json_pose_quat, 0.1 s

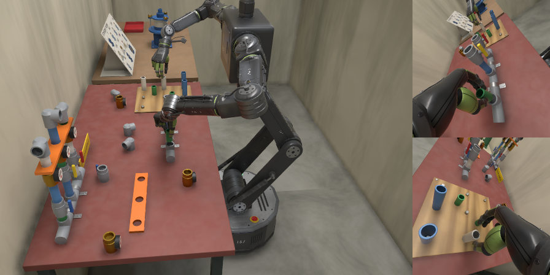R 379 -319 883, 0 0 -100, 44 90 1, 43, tips 15 18 124, 24 75 126, 6 76 126, -10 41 66, -22 39 59. L 357 270 892, 0 -5 -100, -31 95 -5, 18, tips 15 -32 123, 24 -64 125, 6 -65 125, -10 -43 56, -22 -41 51. Base. Camera 351 1478 1702, -10 -82 -57, -99 10 2
{"right": {"position": [0.379, -0.319, 0.883], "rotation": [0.002, 0.226, 0.974, 0.003], "gripper": 0.043, "thumb": [0.015, 0.018, 0.124], "index": [0.024, 0.075, 0.126], "middle": [0.006, 0.076, 0.126], "ring": [-0.010, 0.041, 0.066], "little": [-0.022, 0.039, 0.059]}, "left": {"position": [0.357, 0.270, 0.892], "rotation": [0.006, 0.156, -0.987, 0.025], "gripper": 0.018, "thumb": [0.015, -0.032, 0.123], "index": [0.024, -0.064, 0.125], "middle": [0.006, -0.065, 0.125], "ring": [-0.010, -0.043, 0.056], "little": [-0.022, -0.041, 0.051]}, "base": [0.000, 0.000, 0.000]}

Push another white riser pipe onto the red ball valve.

{"right": {"position": [0.378, -0.320, 0.877], "rotation": [0.001, 0.226, 0.974, 0.003], "thumb": [0.015, 0.017, 0.124], "little": [-0.021, 0.039, 0.059]}, "left": {"position": [0.357, 0.270, 0.888], "rotation": [0.007, 0.159, -0.987, 0.023], "gripper": 0.003, "thumb": [0.017, -0.056, 0.114], "index": [0.022, -0.053, 0.121], "middle": [0.006, -0.053, 0.120], "ring": [-0.011, -0.043, 0.056], "little": [-0.021, -0.041, 0.051]}}
